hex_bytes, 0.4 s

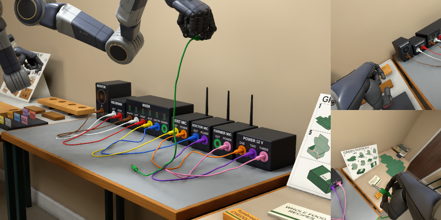R 85 86 1304, 11 98 19, 84 1 -54, 0, tips 19 36 106, 18 57 108, 7 45 63, -10 42 56, -22 41 51. L -586 293 2234, 23 97 -6, -78 15 -61, 12, tips 17 -27 106, 17 -66 108, 6 -43 74, -10 -40 66, -22 -39 59. Base. Camera 504, 0 20 98, 100 0 0

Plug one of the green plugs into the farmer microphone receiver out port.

7FA8167EC800800800FFF7F780180C800800800800800800800800800800800800800800800800800800DE3800800800800800800800800800800800800800800800800800800
